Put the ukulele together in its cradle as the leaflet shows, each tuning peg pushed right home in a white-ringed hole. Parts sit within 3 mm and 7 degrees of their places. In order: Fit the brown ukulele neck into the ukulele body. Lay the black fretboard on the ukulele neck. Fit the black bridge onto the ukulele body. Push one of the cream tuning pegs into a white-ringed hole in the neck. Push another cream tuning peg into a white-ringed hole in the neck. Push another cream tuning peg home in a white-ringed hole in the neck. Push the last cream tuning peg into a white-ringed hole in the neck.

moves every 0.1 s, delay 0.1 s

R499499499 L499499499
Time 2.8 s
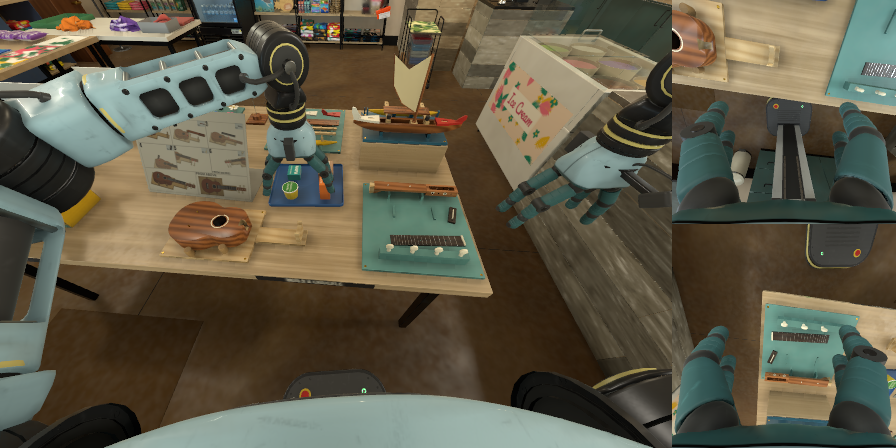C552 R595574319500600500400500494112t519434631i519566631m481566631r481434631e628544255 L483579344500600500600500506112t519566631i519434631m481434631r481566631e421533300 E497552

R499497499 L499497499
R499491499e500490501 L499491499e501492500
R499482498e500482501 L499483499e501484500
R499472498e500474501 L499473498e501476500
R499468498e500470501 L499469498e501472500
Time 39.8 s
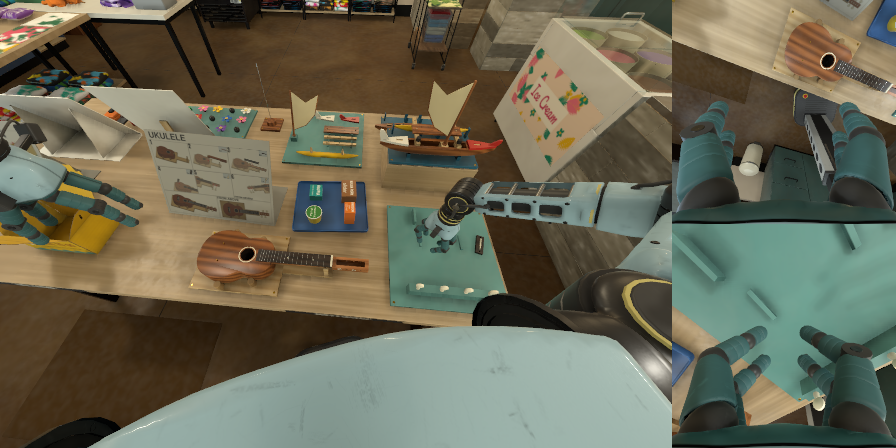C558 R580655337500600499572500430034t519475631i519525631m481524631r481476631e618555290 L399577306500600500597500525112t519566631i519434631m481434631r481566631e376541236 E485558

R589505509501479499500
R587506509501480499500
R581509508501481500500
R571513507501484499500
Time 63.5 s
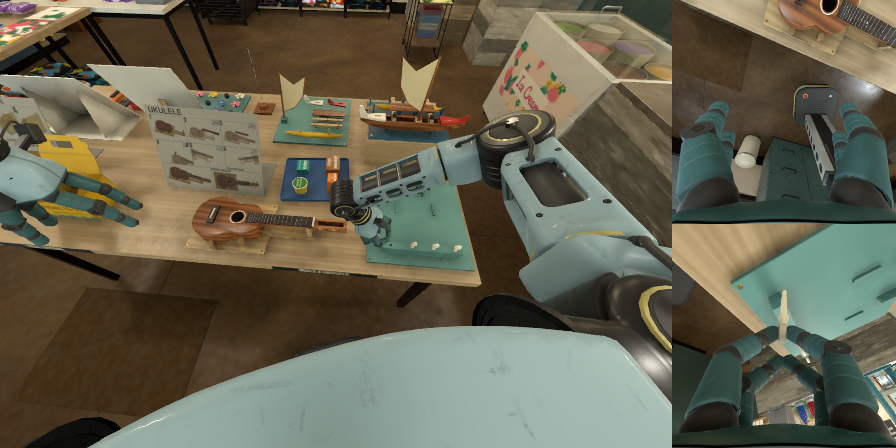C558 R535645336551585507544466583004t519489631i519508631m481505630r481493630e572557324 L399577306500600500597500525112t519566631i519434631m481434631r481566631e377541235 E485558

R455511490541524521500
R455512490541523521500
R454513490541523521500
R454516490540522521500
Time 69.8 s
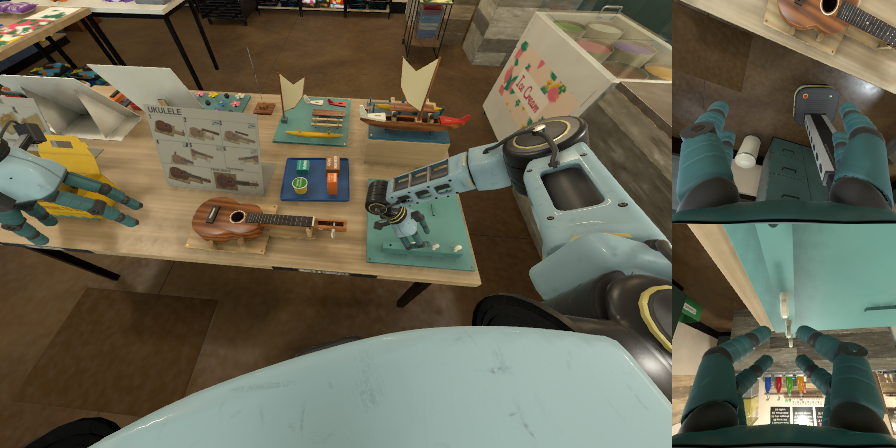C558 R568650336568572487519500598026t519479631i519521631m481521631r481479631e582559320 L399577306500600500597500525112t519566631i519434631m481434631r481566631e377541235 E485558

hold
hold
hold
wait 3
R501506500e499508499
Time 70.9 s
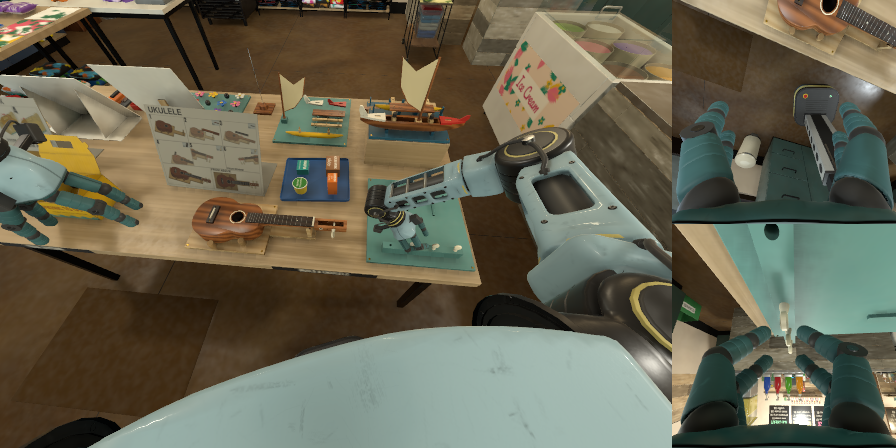C558 R568654336568572487519500598026t519479631i519521631m481521631r481479631e582562320 L399577306500600500597500525112t519566631i519434631m481434631r481566631e377541235 E485558

R500508499t500504500i500495500
Rt500504500i500495500m500496500r500504500
Rt500504500i500495500m500496500
Rt500504500i500495500m500496500r500504500
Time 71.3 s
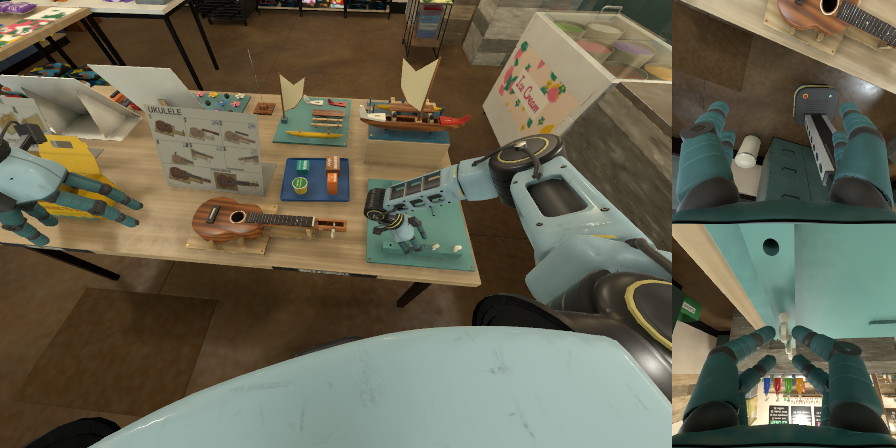C558 R568657336568572487519501598013t519485631i519514631m481516631r481484630e581565320 L399578306500600500597500525112t519566631i519434631m481434631r481566631e377541235 E485558

Rt500504500i500495500m500496500
Rt500504500i500495500m500496500r500504500
Rt500504500i500495500m500496500
Rt500499500i500500499m500496500r500504500
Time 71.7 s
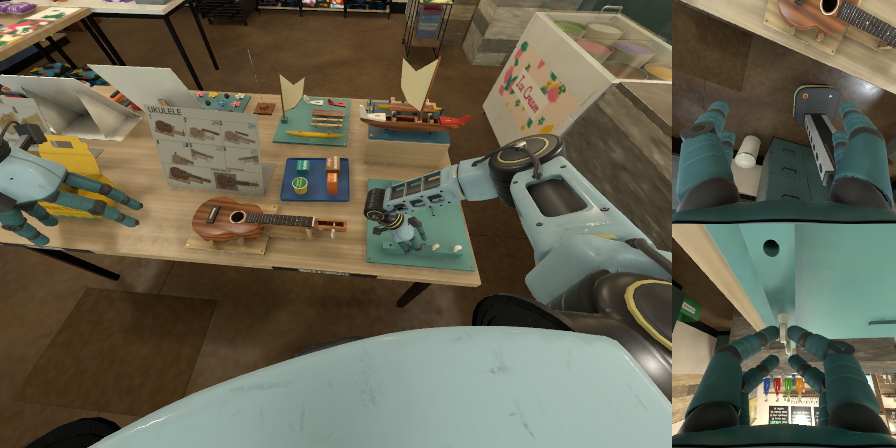C558 R568657336568572487518500598006t519489631i519511631m481512631r481487630e581565320 L399578306500600500597500525112t519566631i519434631m481434631r481566631e377541235 E485558

R501498499t500499500m500496501
R501491499i500500499m500496500r500504500
R501482499m500496500
R500472499501500500500m500496500r500504501
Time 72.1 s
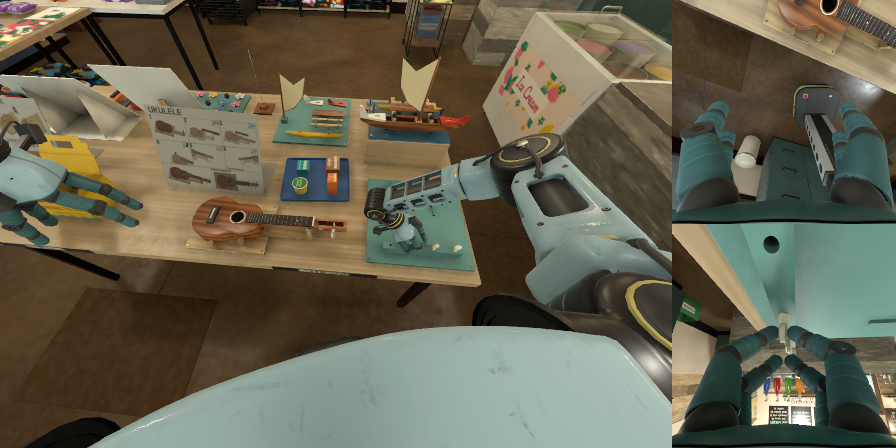C558 R568656336568572487518500598007t519488631i519511631m481508631r481491630e581564320 L399578306500600500597500525112t519566631i519434631m481434631r481566631e377541235 E485558

R496466499503501501500r500504501
R480469497510506505500t500501500m500499500r500502500
R461475496520512510500t500505498i500494498m500494497r500505497
R442487495529518515500t500508497i500489496m500489494r500510495
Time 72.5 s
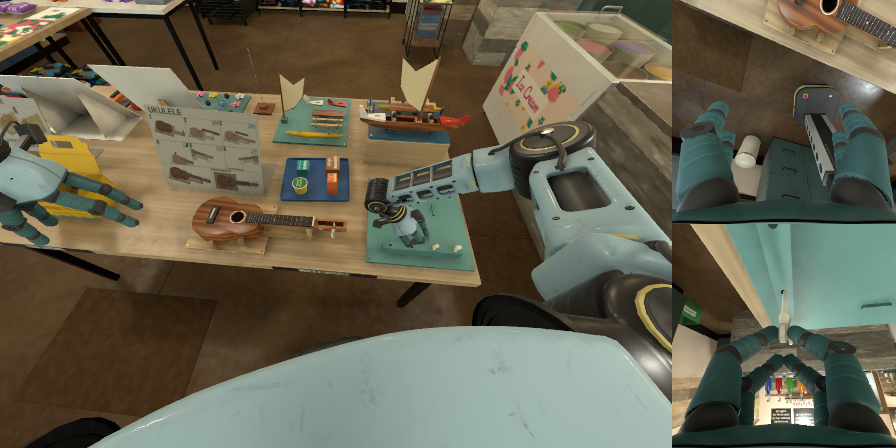C558 R563645336564576491523493597006t519489631i519511631m481506632r481493631e585558319 L399578306500600500597500525112t519566631i519434631m481434631r481566631e376541235 E485558

R432497494536521518500
R427505493539523520500r500509496
R426509493541524521500
R427511492541525522500
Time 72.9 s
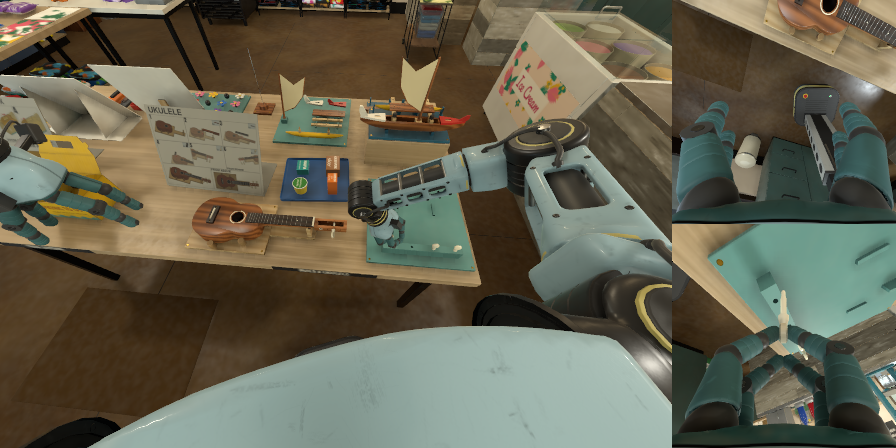C558 R544645335551586508545466583004t519490630i519510631m481505631r481493631e582558320 L399578306500600500597500525112t519566631i519434631m481434631r481566631e377541235 E485558

R427511492542525522500
R427513492542524522500
R426514492542524522500
R426517492541523521500
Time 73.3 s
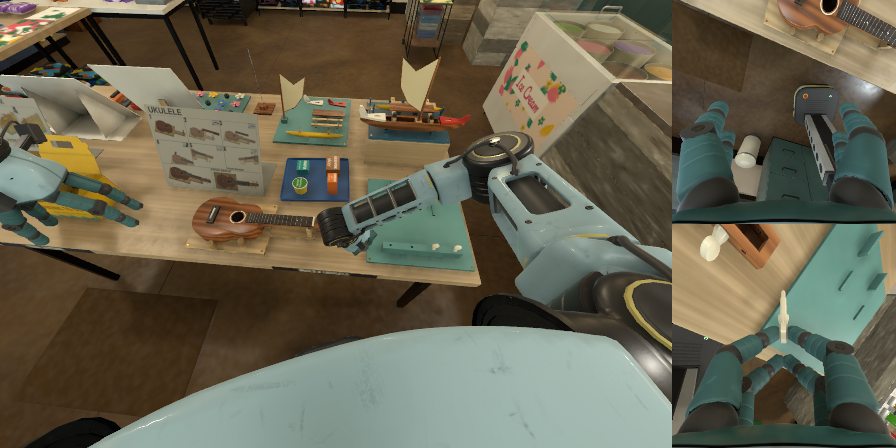C558 R521649334538586535572449547004t519490630i519510631m481505631r481493631e570565322 L399578306500600500597500525112t519566631i519434631m481434631r481566631e377541235 E485558

R427520492540522521500e424535483
R435523492535519518500e425529477
R445525493529515516500
R459527494522510512500
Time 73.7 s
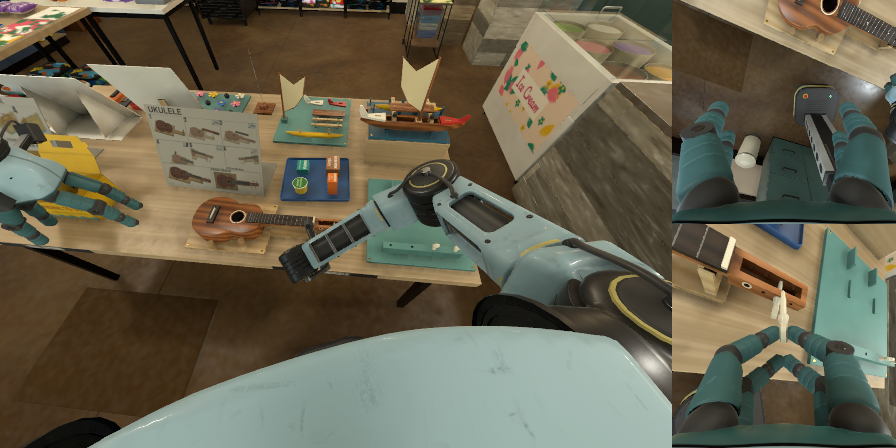C558 R497656333533571562589455503004t519490630i519510631m481505631r481493631e542578316 L399577306500600500597500525112t519566631i519434631m481434631r481566631e377541235 E485558

R471528496515507509500
R484524497
R493518498504501503500
hold
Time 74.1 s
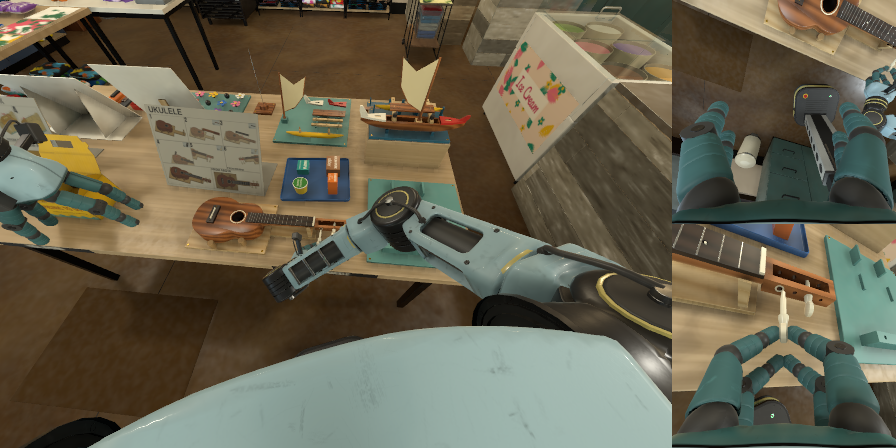C558 R489663332533565568592462492004t519490630i519510631m481505631r481493631e534584310 L400577306500600500597500525112t519566631i519434631m481434631r481566631e377541236 E485558

R500505499
hold
hold
hold
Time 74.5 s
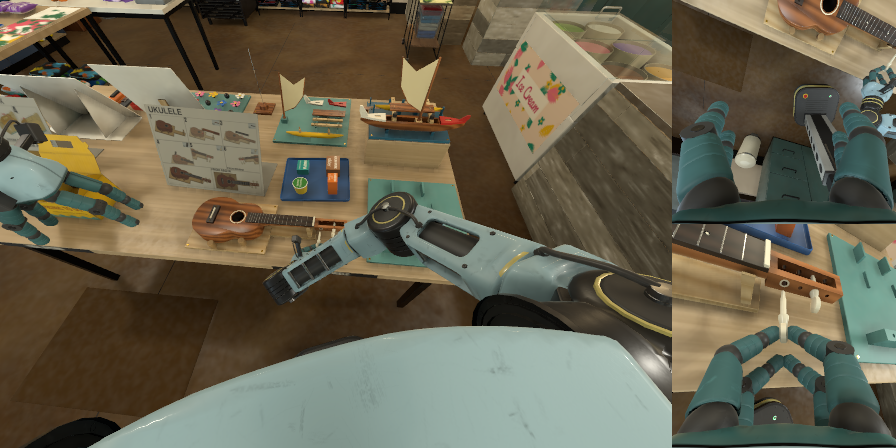C558 R489665332532565569592463492004t519490630i519510631m481505631r481493631e532585308 L399577306500600500597500525112t519566631i519434631m481434631r481566631e377541236 E485558

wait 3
R502499503
R503499506501500500500
R504499509
R504500509
R503500508
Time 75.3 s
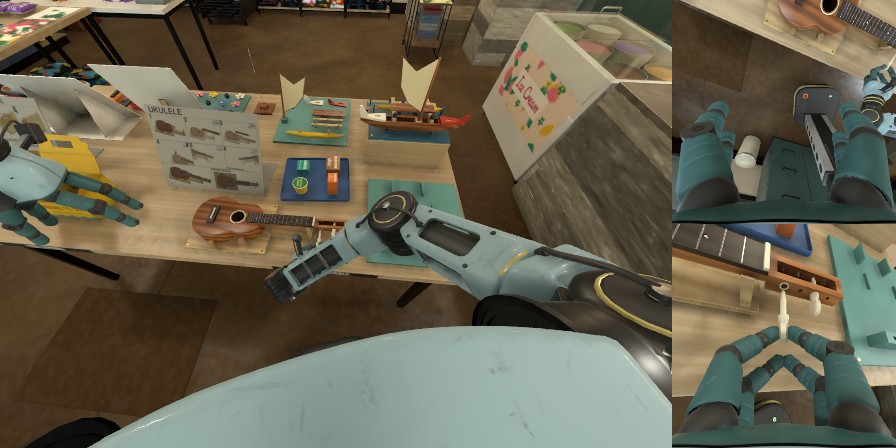C558 R490665334532564570592463492004t519490630i519510631m481505631r481493631e533585309 L399577306500600500597500525112t519566631i519434631m481434631r481566631e377541236 E485558

R502500508
R502499509
R502499511
R502499513
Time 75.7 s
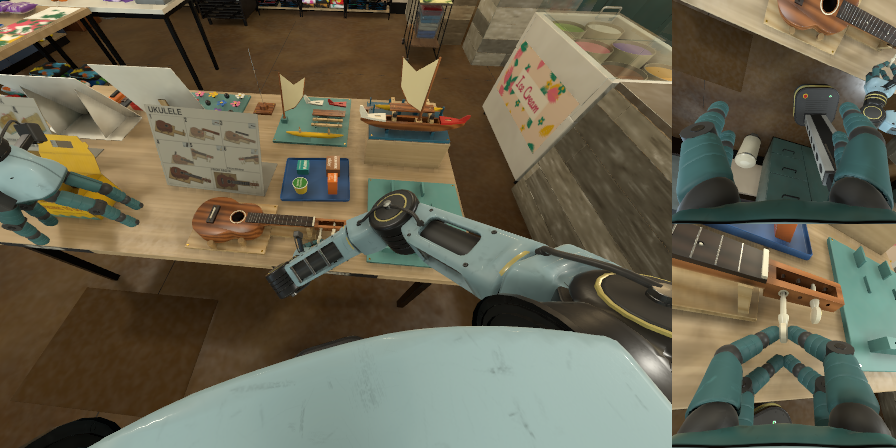C558 R490665337532564570592463492004t519490630i519510631m481505631r481493631e533584309 L399577306500600500597500525112t519566631i519434631m481434631r481566631e377541236 E485558

R502499514
R502499513
R502499512
R503499510
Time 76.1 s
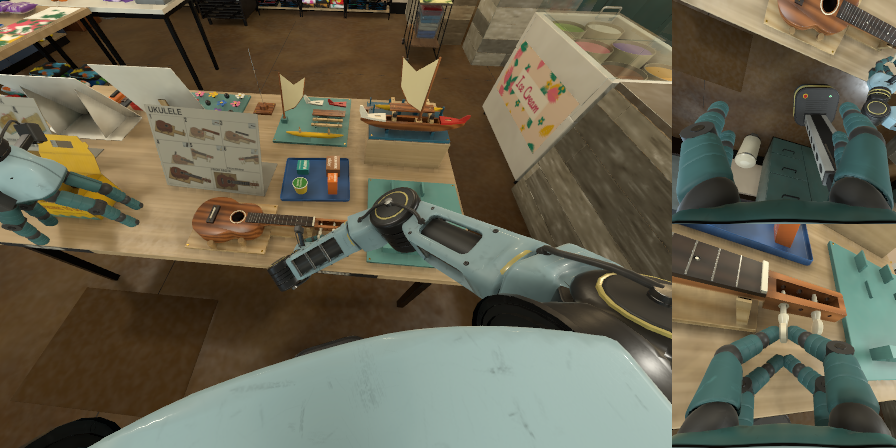C558 R490665341532564570592463492004t519490630i519510631m481505631r481493631e534584310 L399577306500600500597500525112t519566631i519434631m481434631r481566631e377541236 E485558

R502500507
R502500504
hold
Rt500505499i500490496
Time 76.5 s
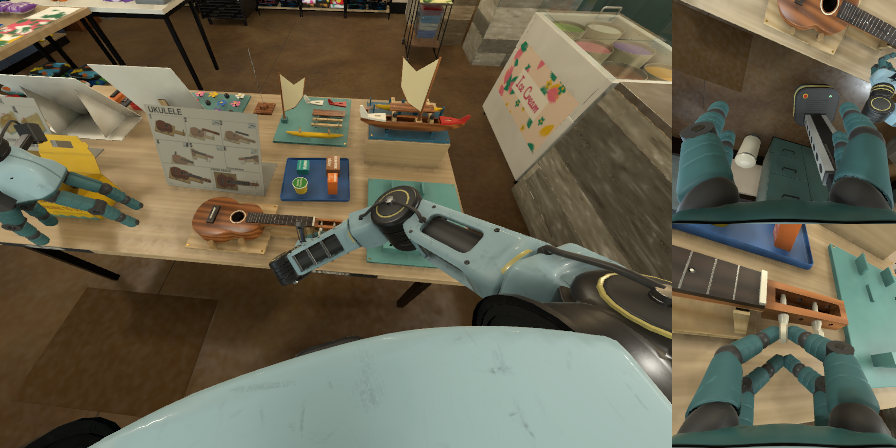C558 R491665343532564570592463492004t519490630i519510631m481505631r481493631e534584310 L399577306500600500597500525112t519566631i519434631m481434631r481566631e377541236 E485558

hold
hold
R501499501t500502499i500495498m500495498r500504498
R501499502t500500499i500501500m500501500r500501500
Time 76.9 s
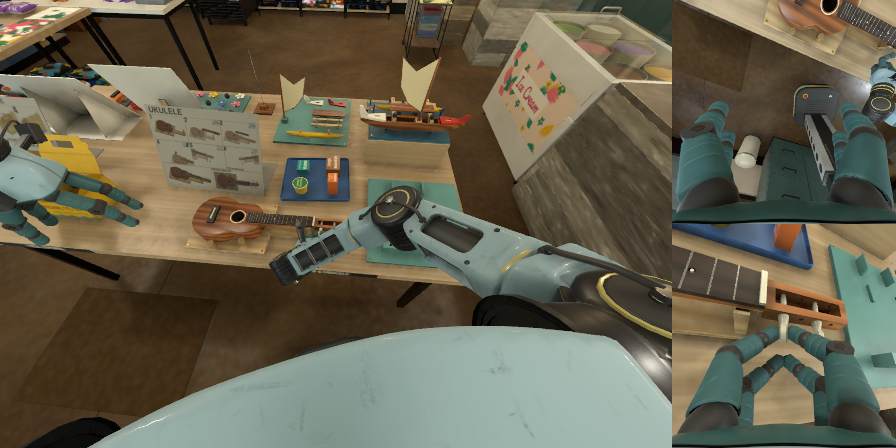C558 R491665344532564570592463492004t518490631i519510631m481505631r481493631e534583310 L399577306500600500597500525112t519566631i519434631m481434631r481566631e377541236 E485558

Rt500498500i500502500m500502500r500498500
R501498501t500496500i500504500m500504500r500496500
R498491497t500489500i500510500m500513500r500487500
R497483493500501501500t500489500i500510500m500513500
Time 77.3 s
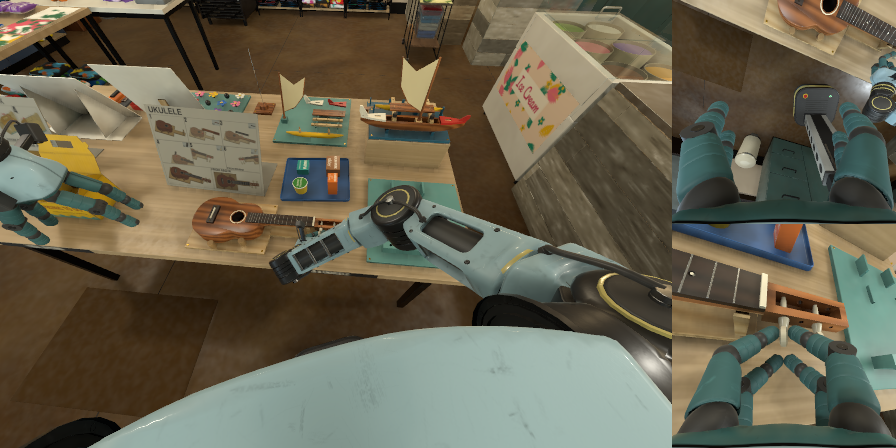C558 R490665344532564570592463492010t518487631i519513631m481508631r481491631e534583310 L399578306500600500597500525112t519566631i519434631m481434631r481566631e377540236 E485558

R503472484497503503500t500494500i500507500m500511500r500490500
R515465477492506507500e524476523
R537469470486510512500e545472529
R557477466481514516500
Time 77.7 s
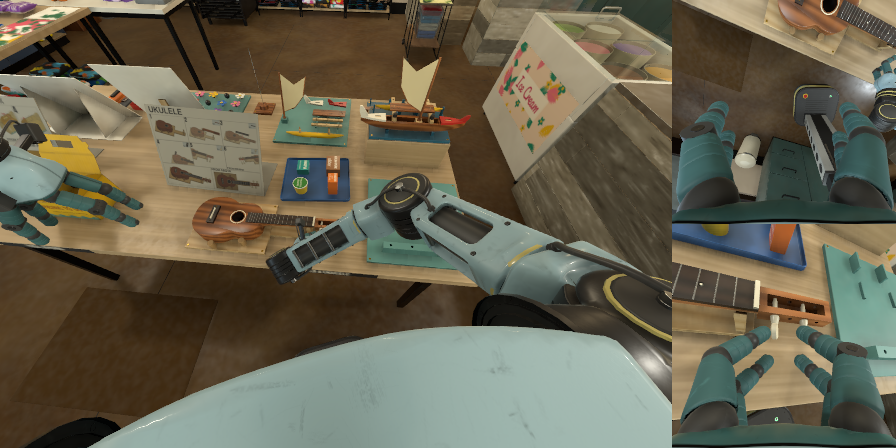C558 R492657339531569566594467490026t518479631i519521631m481520631r481480631e537579314 L399578306500600500597500525112t519566631i519434631m481434631r481566631e377541236 E485558

R572486465477517518500
R578490464475519520500
R580492464473520521500
R580493463473521521500
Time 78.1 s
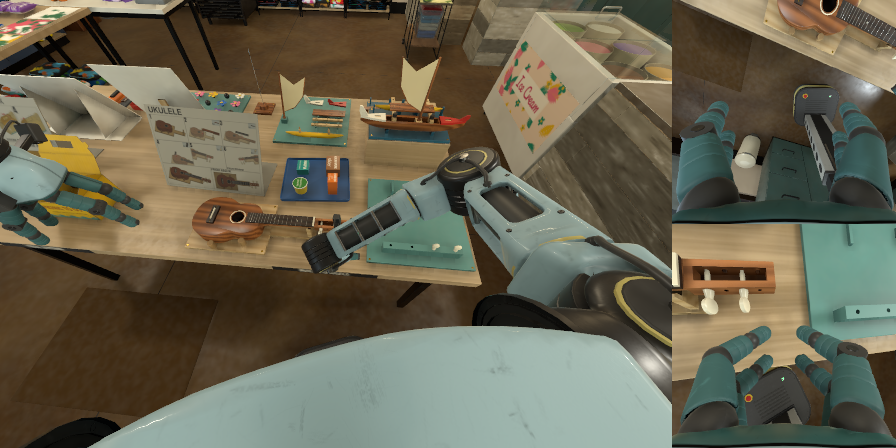C558 R512652328524587542597483481026t518479631i519521631m481521631r481479631e562572321 L399578306500600500597500525112t519566631i519434631m481434631r481566631e377541235 E485558

R580494463472521522500
R580494463472521522500
R580495463471521523500
R580495463471521524500
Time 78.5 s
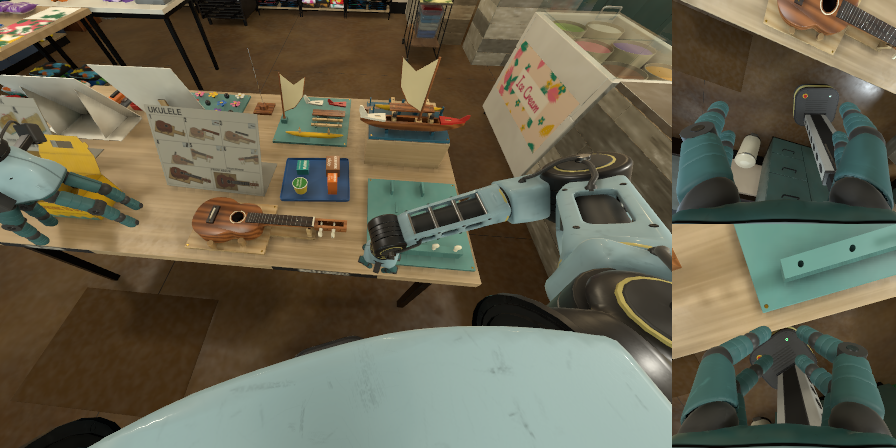C558 R537651316508599511593497463026t518479631i519521631m481521631r481479631e598565311 L399578306500600500597500525112t519566631i519434631m481434631r481566631e377541235 E485558

R580495463472521524500
R580495464472521524500
R580496465473521523500
R580496465474520523500
